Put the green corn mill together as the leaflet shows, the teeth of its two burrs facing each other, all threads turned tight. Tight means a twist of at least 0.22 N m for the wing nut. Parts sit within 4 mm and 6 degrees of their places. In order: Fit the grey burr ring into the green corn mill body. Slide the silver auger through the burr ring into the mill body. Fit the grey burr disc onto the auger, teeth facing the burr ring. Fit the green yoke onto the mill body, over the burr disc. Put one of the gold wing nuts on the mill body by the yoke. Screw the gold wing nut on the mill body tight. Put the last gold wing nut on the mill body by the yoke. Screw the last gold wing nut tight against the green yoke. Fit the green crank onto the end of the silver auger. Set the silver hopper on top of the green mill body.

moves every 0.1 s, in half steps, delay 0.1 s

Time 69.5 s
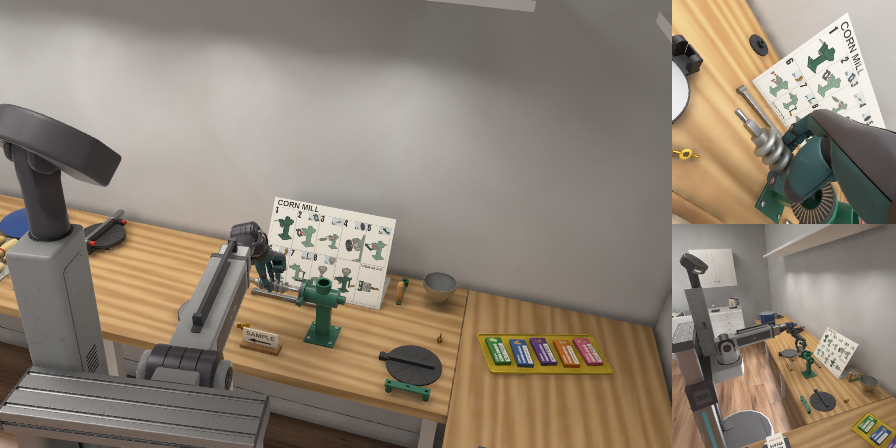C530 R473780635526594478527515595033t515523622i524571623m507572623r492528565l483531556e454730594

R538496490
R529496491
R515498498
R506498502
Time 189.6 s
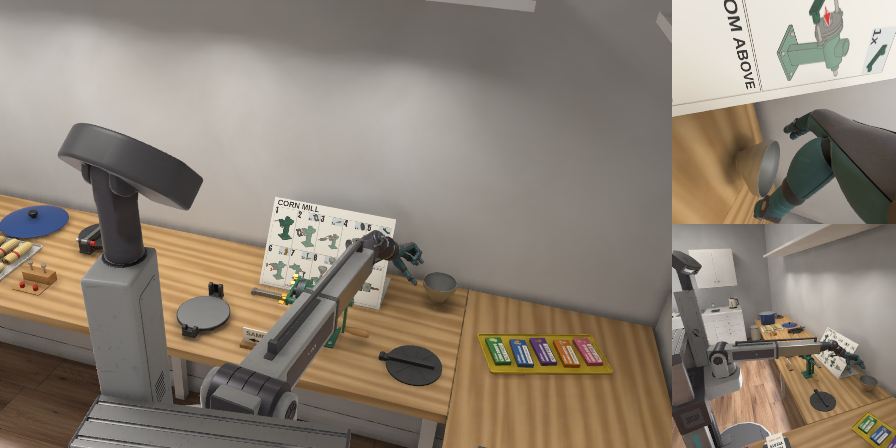C530 R585785670576563486518499598093t515490622i524604619m506605623r492532578l482532570e536751625

R528514512498492491500
R517508507
R505502503
hold
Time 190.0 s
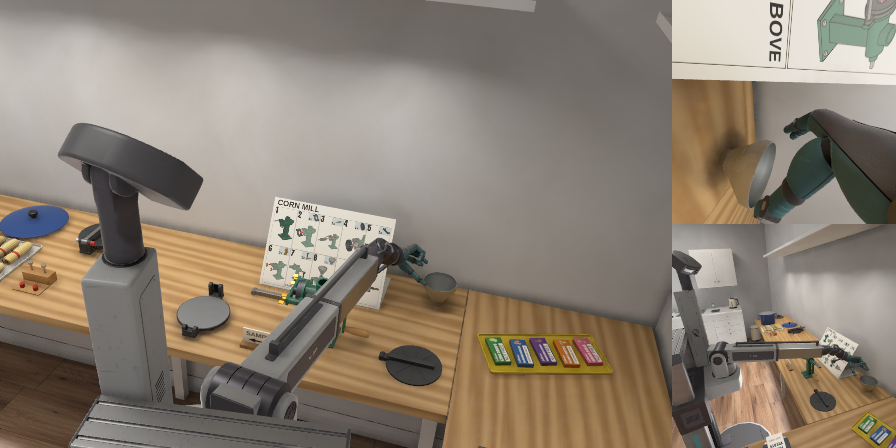C530 R590787672581558490512500599093t515490622i524604619m506605623r492532578l482532570e539753626

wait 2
Rt500496499i499505498m500502499r500500501
R500500500t499487496i499513493m499510495r498505511l499502506
Rt499480491i498519488m499518489r494539535l494520526
Rt500479486i498520483m498523483r495575531l489558529
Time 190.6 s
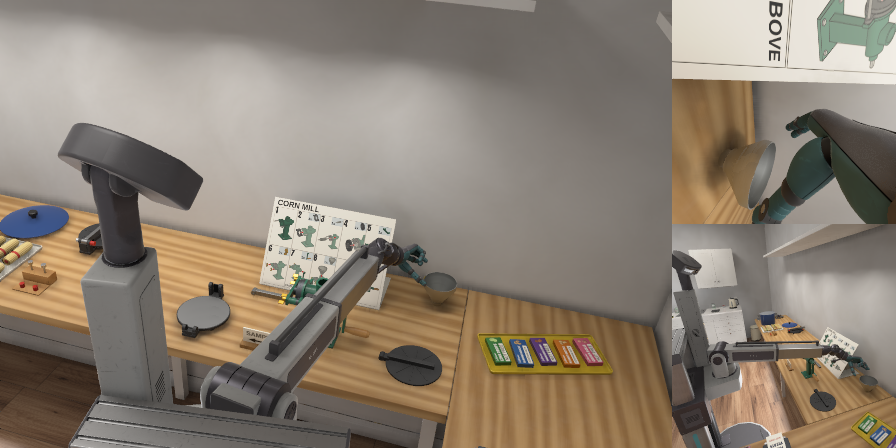C530 R590787672581558490512500599093t514477618i523617613m506615618r489541596l480537581e539753626

Rt501485487m498514488r497590504l488583501
Rt500493492i499507491m499508491r501562487l492565483
Rt500498496i500503497m500504496r502528486l498531480
Rr501508494l501508491
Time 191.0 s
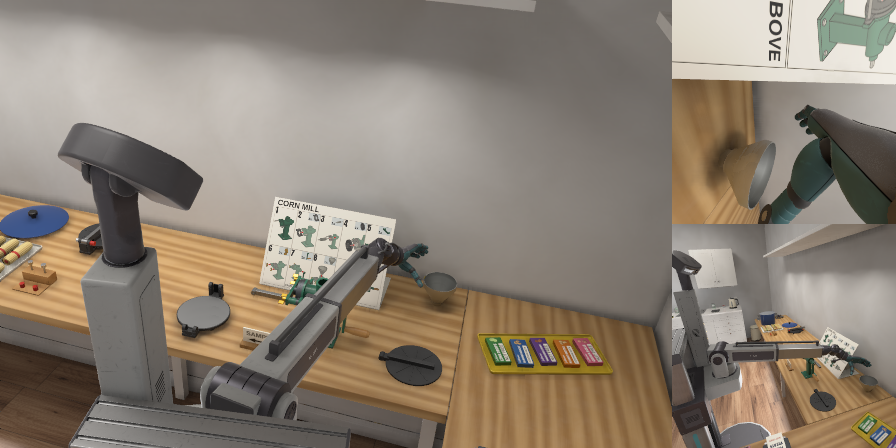C530 R590787672581558490512500599093t515463606i521630599m504631604r487630602l468619584e539753626

R504502501t500501500i500499502m500498502r500498502l502501499
R521514499t500504503i500495505m500494506r500493506l502497504
R540528496t500508505i500491507m500491508r500490509l502493507
R549534495t500509508i500490508m500490508r500490509l502491509
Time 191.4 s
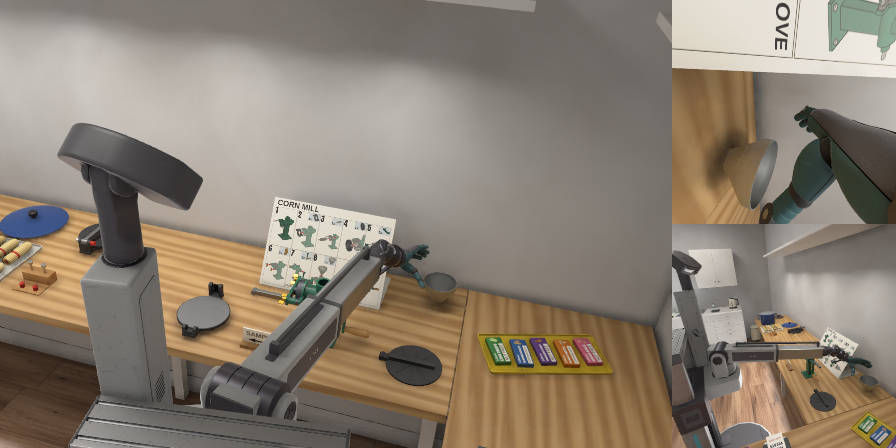C530 R595790672581558490512500599093t515467608i521626604m504626609r487625606l471617586e543756626

R547534496t500512508i500489508m500489508r500490508l501491508
R538528496t500511507i500489508m500489508r500489507l500492507
R528518497t500511505i500489507m500489507r500489506l500492506
R515510498i500489507m500489506r500489505l500495504
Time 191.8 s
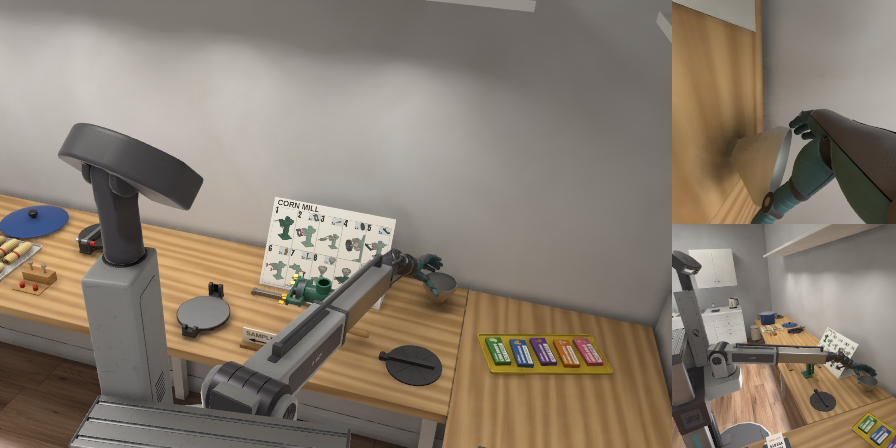C530 R603797671581558490512500599093t515481618i521611614m504612619r488611616l471606596e550761626

R506506500t500505502i500490506m500495503r500496503l500495503
Rt500504502i500501499m500495502r500498502
Rt501500500i500499500m499500500r500496500l500497502
Rt501504500i500496501m500499500r500496500
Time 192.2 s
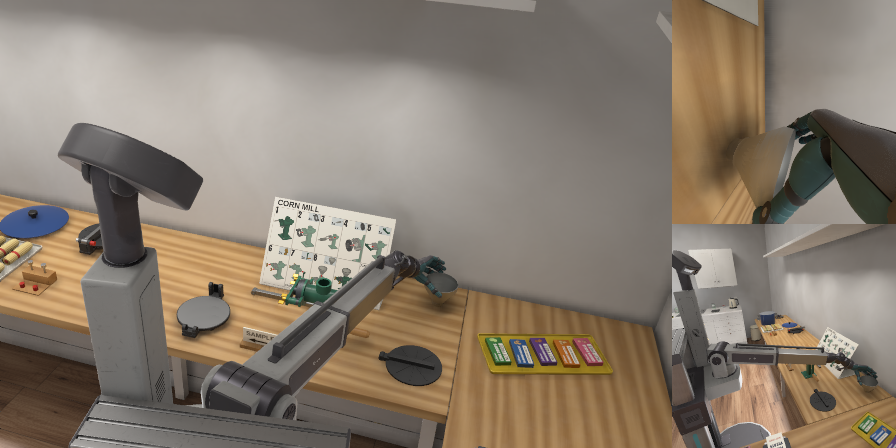C530 R604797671581558490512500599093t515484620i521608617m504606622r488605620l471601599e551762626

Rt501509501i500491502m500497500
Rt500511502i500493502
Rt500511502i500491503m500493501r500499500l500499501
Rt499510502m500491502r500497500l501498501
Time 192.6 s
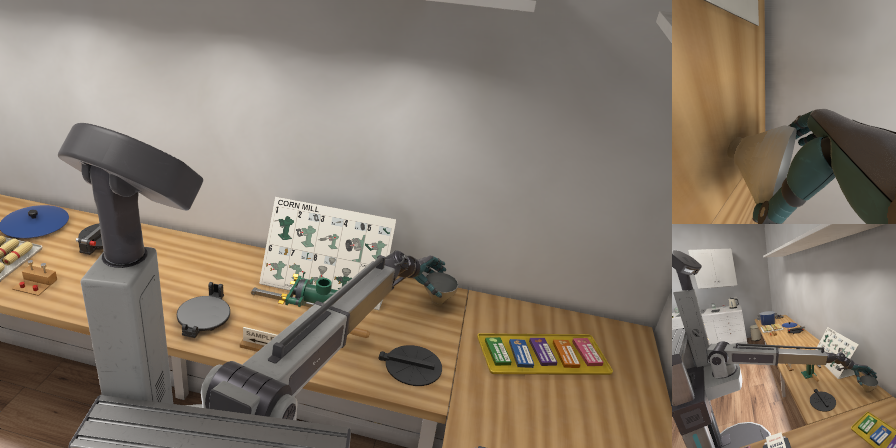C530 R604797671581558490512500599093t515488620i521606618m504607622r488602619l471599600e551762626

Ri499489504
hold
hold
R497486497
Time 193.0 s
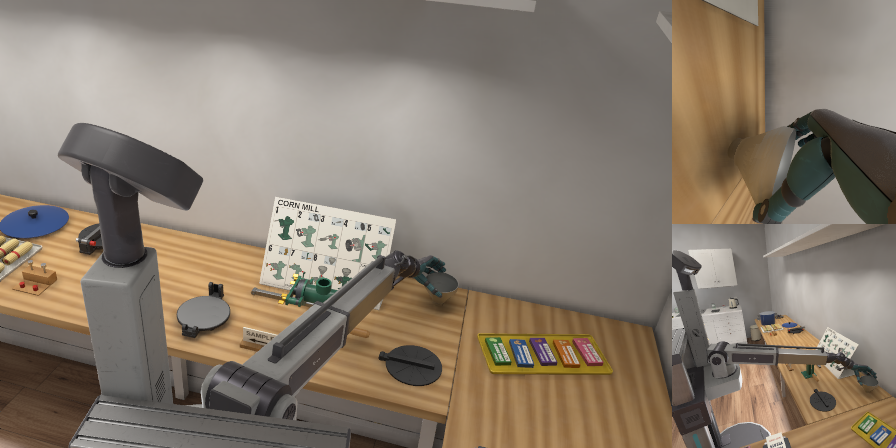C530 R604797671581558490512500599093t515487621i521606618m503605622r488599619l472598600e551762626

R491470495
R476456489
R458446480500502500500
R437436471500504500500t496510501i500490503m501494501
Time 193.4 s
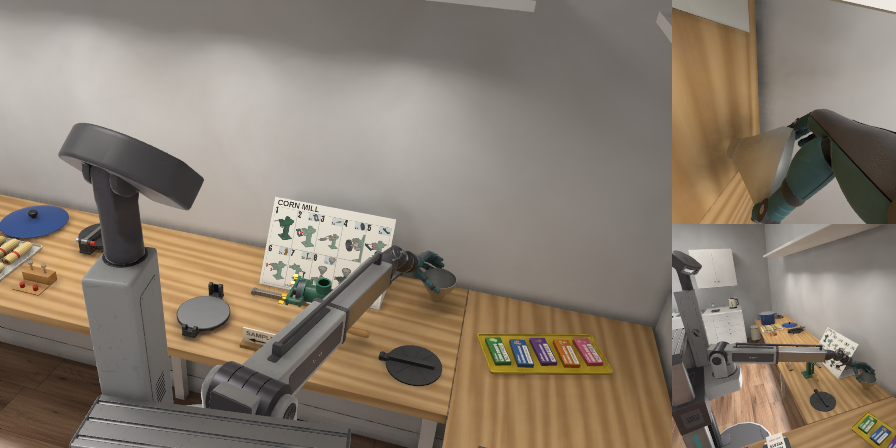C530 R599789668581558490512500599093t517487621i521606618m504605623r488599619l472598600e546754623

R423432465500504500500
R411430460498506499500
R404432456498506499500
R401434453500506500500
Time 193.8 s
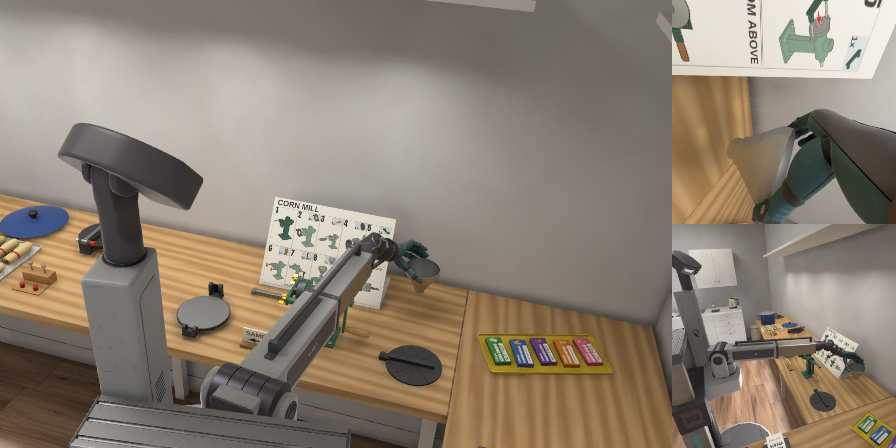C530 R580774659581558487516500599093t515487621i522606618m505606623r488599619l472598600e528741614

R399438452500506500500
R399440452498506499500
R399440452498506499500
R397442452500506500500
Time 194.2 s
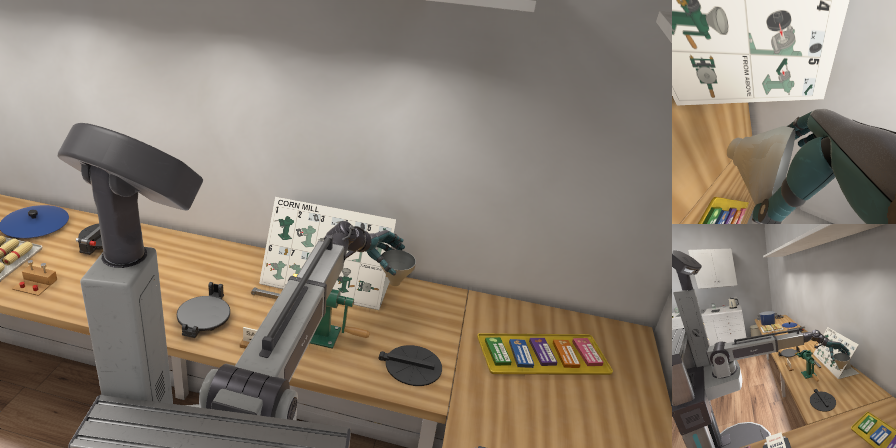C530 R557760648580558484520500598093t515487621i522606618m505606623r488599619l472598600e508730604

R395444453500506500500i498490503m500492501
R395446451498508499500
R397448452498508499500
R395452451498506499500
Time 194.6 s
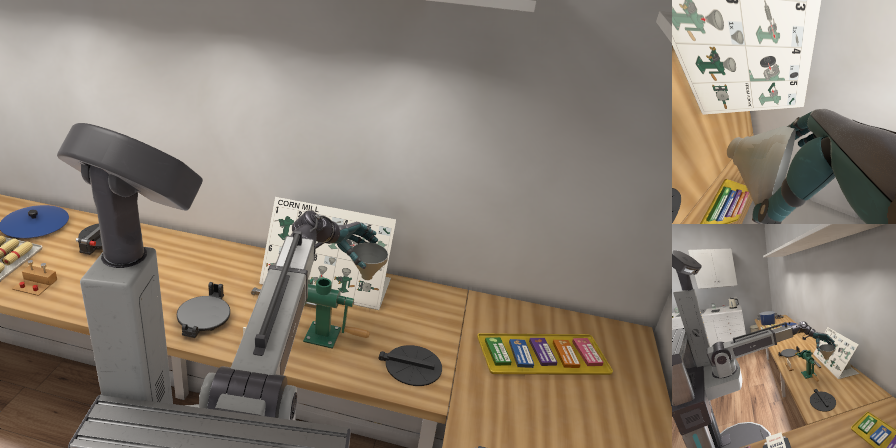C530 R534749637579557480524500597093t515487621i521606618m504605623r488599619l472598600e487720595

R395456451500506500500
R406468456500506500500
R419484464
R443504474
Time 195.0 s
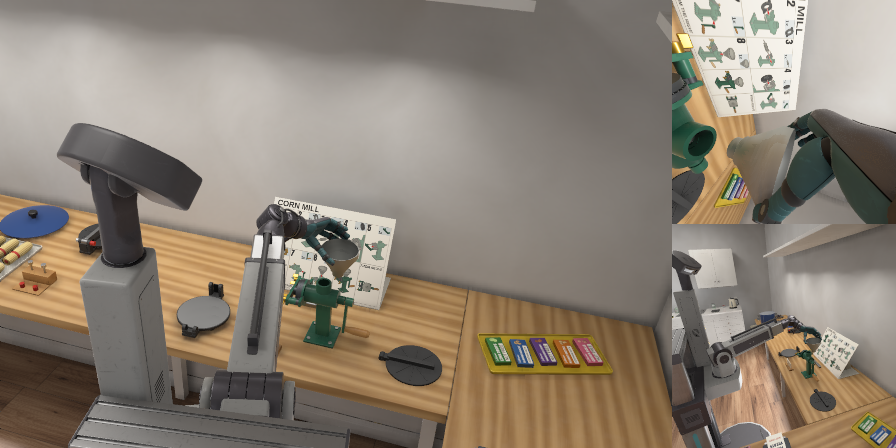C530 R513742627579557478527499596093t515487621i521606618m504605623r488599619l472598600e469715586

R465518484498502501500
R485516494
hold
hold
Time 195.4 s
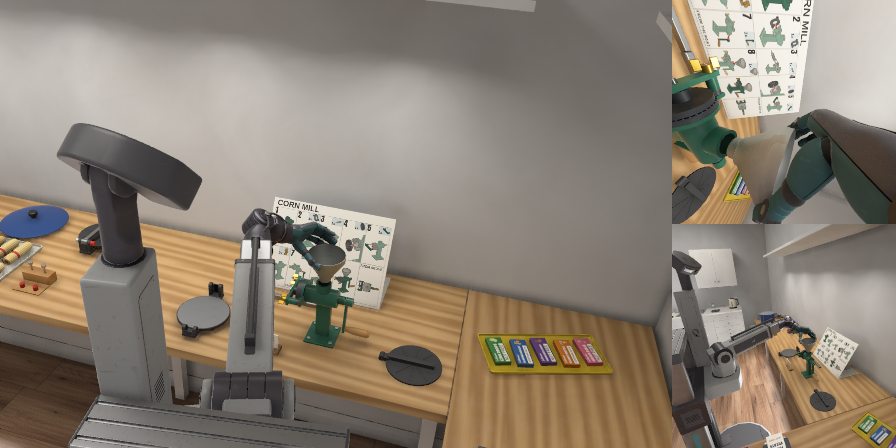C530 R508745625578558477528500596093t515487621i521606618m504605623r488599619l472598600e465717584

hold
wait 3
Rt497509500i500490503
hold
hold
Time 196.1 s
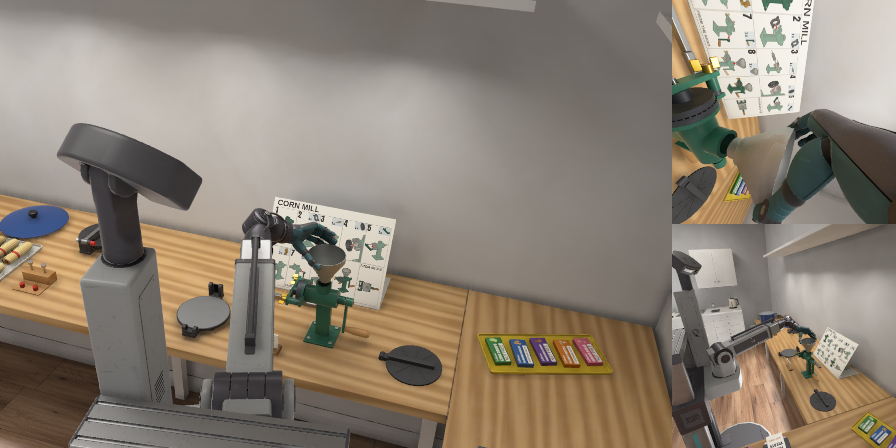C530 R508745625578558477528501596093t515487620i522605618m504605623r488599619l472598600e465717585

hold
R499504504
R497506505498500499500
R497504505
hold
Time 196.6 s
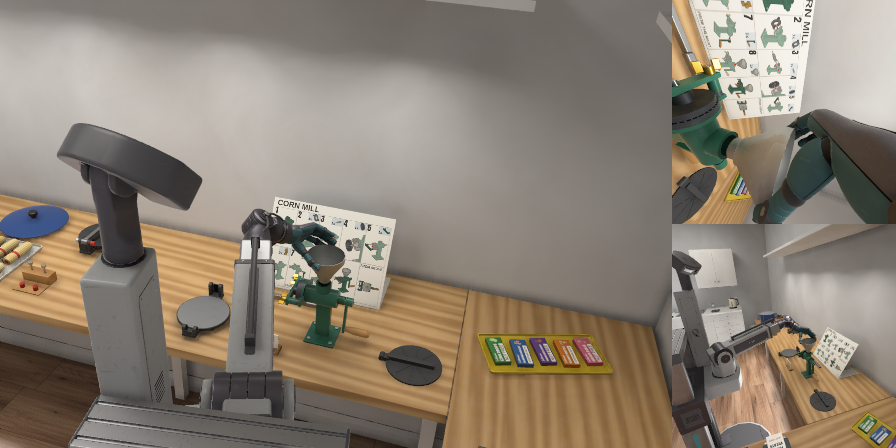C530 R507745625578557476528501596093t515487620i522605618m504605623r488599619l472598600e464718585

hold
hold
R502502501
R502504501
R502506501
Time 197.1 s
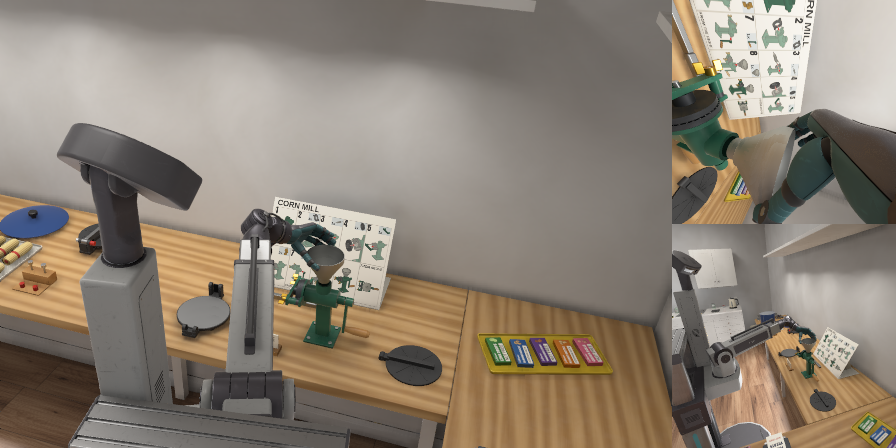C530 R507746625578557476528501596093t515487620i522605618m504605623r488599619l472598600e464718585

R502508501
R502510501
R501510502
R501510502
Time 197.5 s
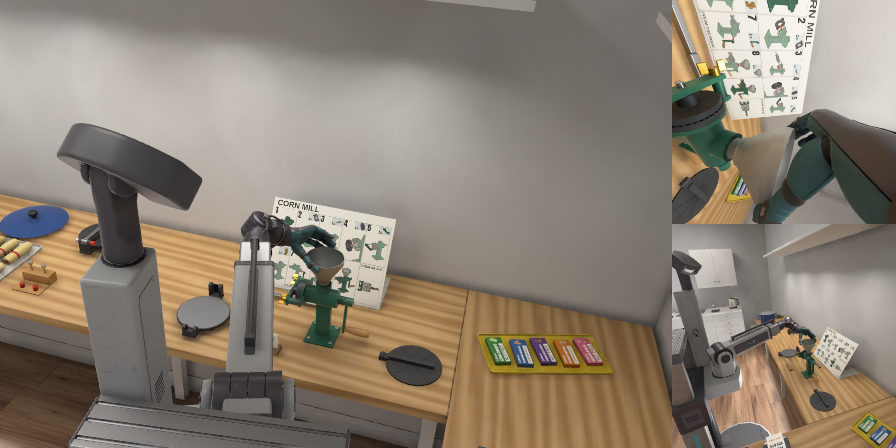C530 R507748625579557476528501596093t515487620i522605618m504605622r488599619l472598600e464720585

R502510501t498508501i498491503m500491502
R502510501
R502510501
R502510501
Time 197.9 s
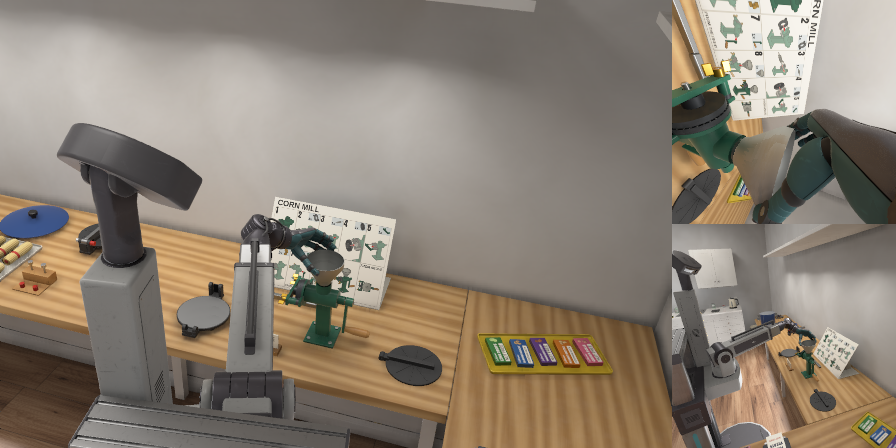C530 R507750625578557476528501596093t516486620i521606618m504605623r488599619l472598600e464722585

R502510501
R502508501
hold
R502500501
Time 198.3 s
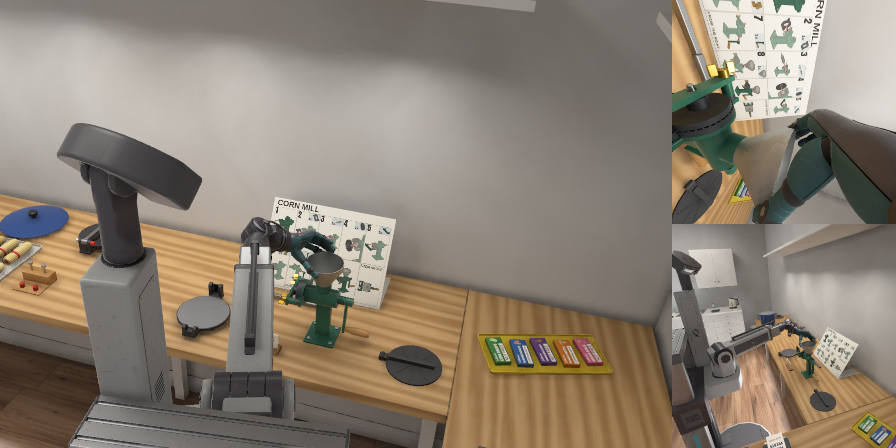C530 R507752625579557477528501596093t515486620i521606618m504605623r488599619l472598600e464723585

hold
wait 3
R504500501
Rt501507501i500492503m501493501
Rt499503500i500497501m500497500
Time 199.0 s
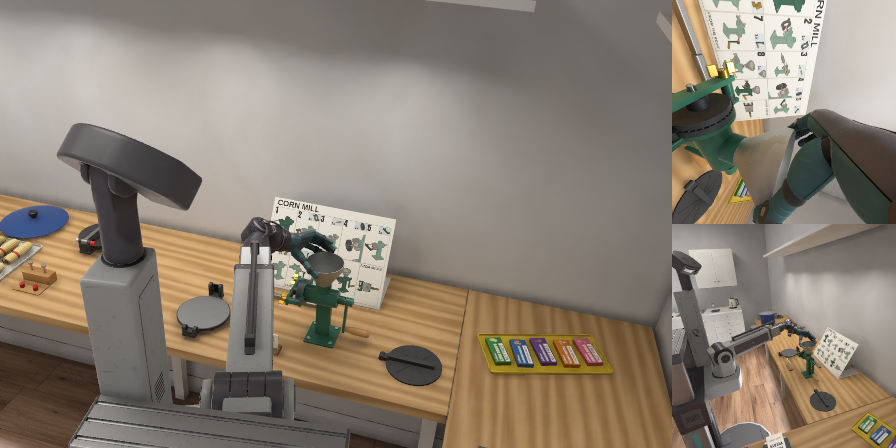C530 R507752625579557477528501596093t515486620i521606618m504605623r488599619l472598600e464723585

Rt499500500i500501500m500501500
Rt499500500r500501500l500501500
Rt500499500i500501500m500501500r500502500
Rt500499499m500501499r500502500l500501499
Rt498498498i500503498m500502498r500503500l500502499
Rt498495497i499508495m500507496r500507499l500506496
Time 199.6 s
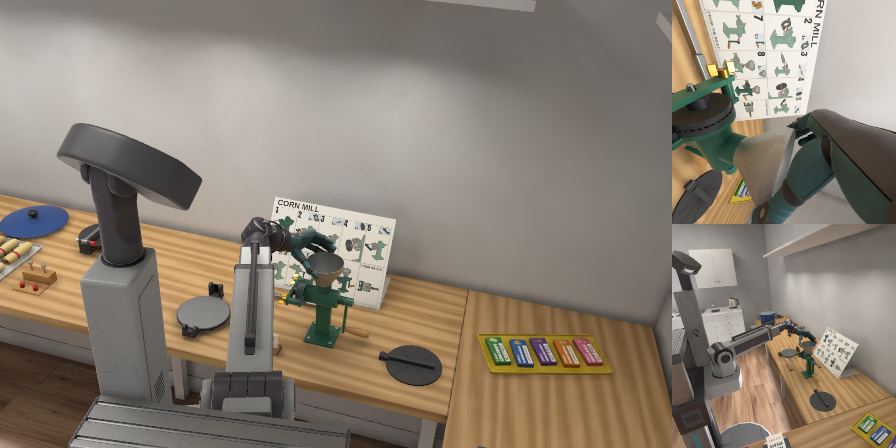C530 R507752625579557476528501596093t515484619i521609617m504607622r488602619l472599600e464723585

Rt499492497i500510493m500510494r500513495l500512492
Rt500491496i500509492m500510493r500516491l499514489
Rt501492493i500507493m500509492r500511493l499509492
Rt501496495i500506494r500505496l499505495
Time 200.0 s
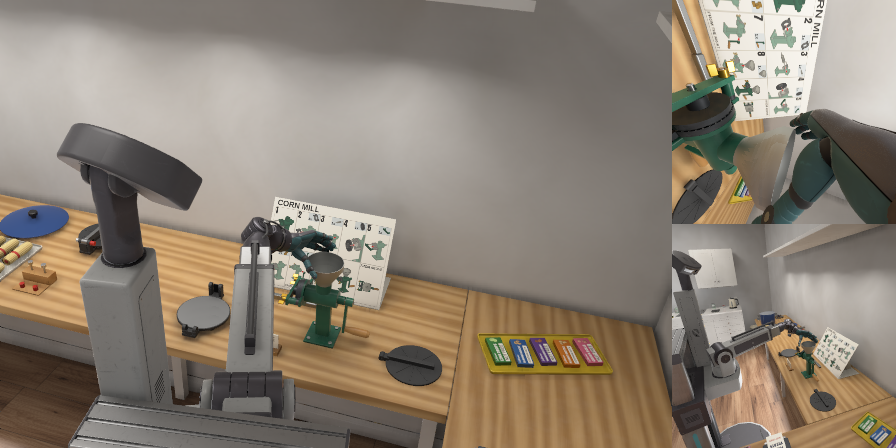C530 R507752625579557476528501596093t514473614i521621609m503619614r488619612l471613589e464723585

Rt501499498i500501498r500505496l499504496
Rt502500499
Ri500498501
R491490504
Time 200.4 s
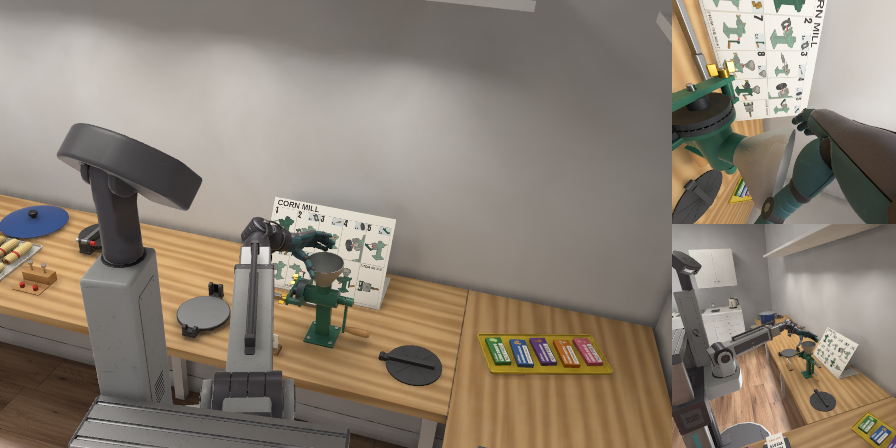C530 R507752625579557476528501596093t514472611i521622607m503622611r487623608l470617585e464723585

R475478510t501500500
R459464514
R448450517
R441436519
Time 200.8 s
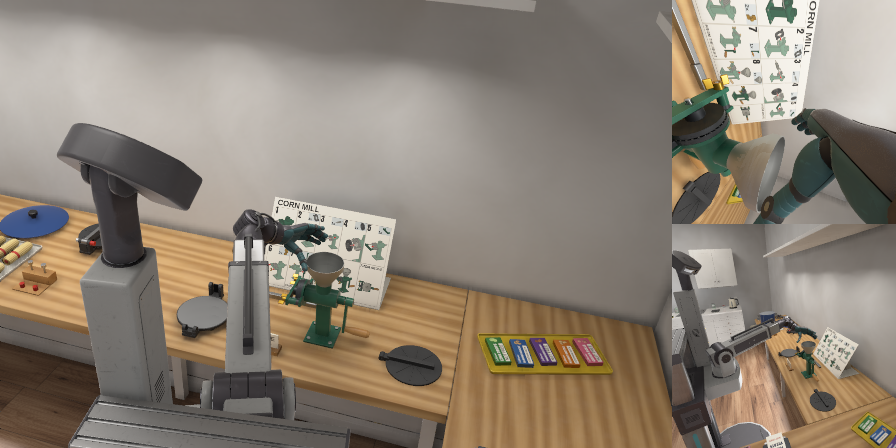C530 R498744628578557477528501596093t515472611i521621607m503622611r487623608l470617585e457717588

R439428521
R443428518
R452436516
R465450513
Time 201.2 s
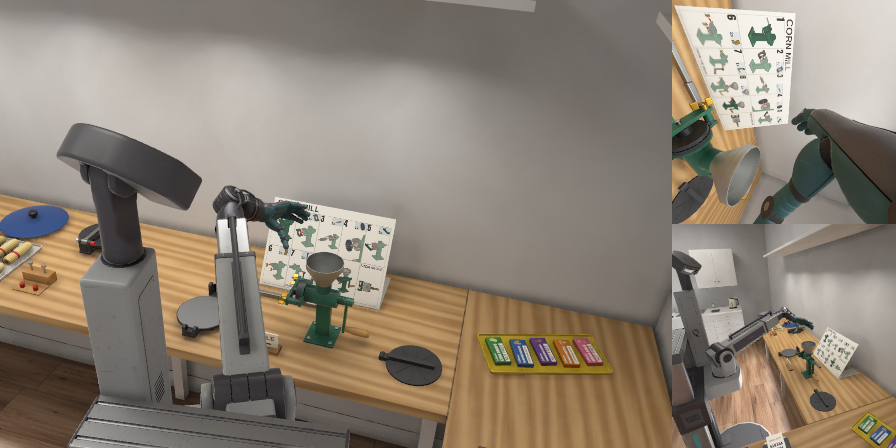C530 R485729632578557477528501596093t515472611i521621607m503622611r487623608l470617585e446703593

R475462510
R488478507
R497494503
hold
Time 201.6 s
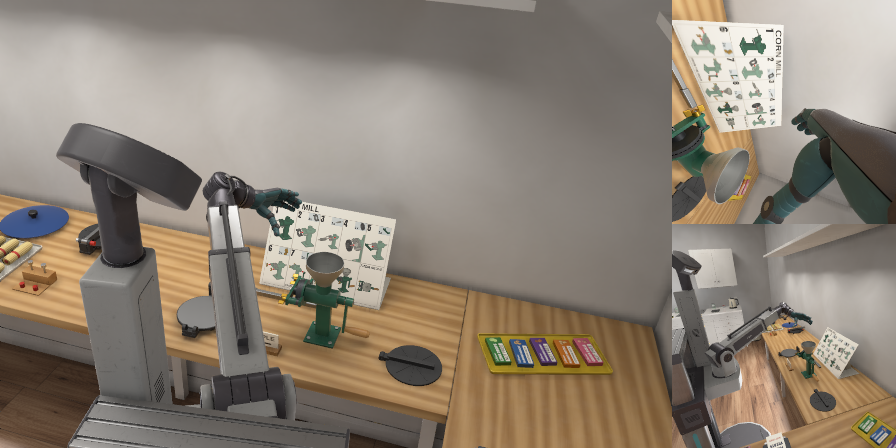C530 R481723633578557476528501596093t515472611i521621607m503622611r487623608l470617585e443699595

hold
hold
hold
hold
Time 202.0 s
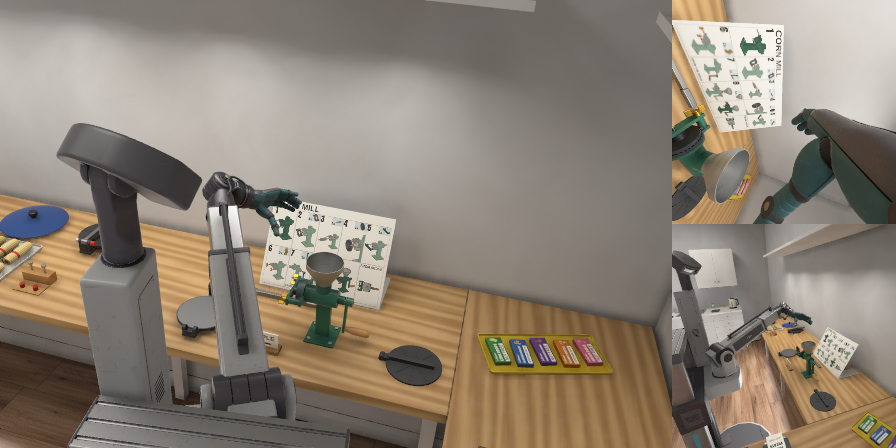C530 R481723633578557476528501596093t515472611i521621607m503622611r487623608l470617585e443699595

hold
hold
hold
hold
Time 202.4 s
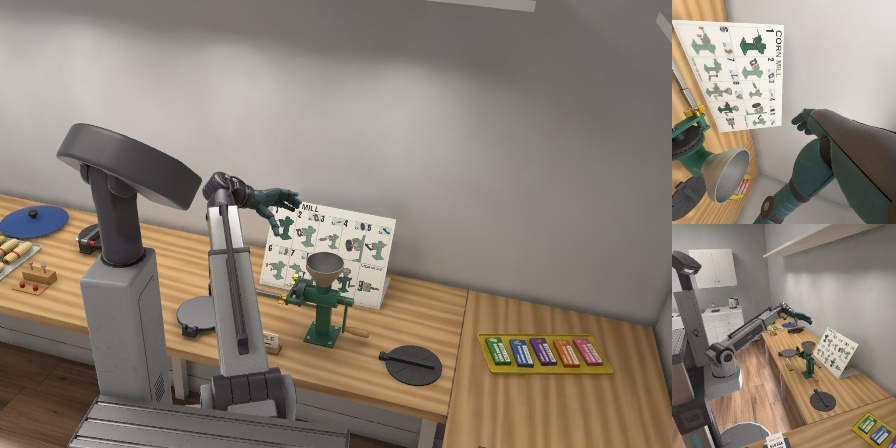C530 R481723633578557476528501596093t515472611i521621607m503622611r487623608l470617585e443699595

done
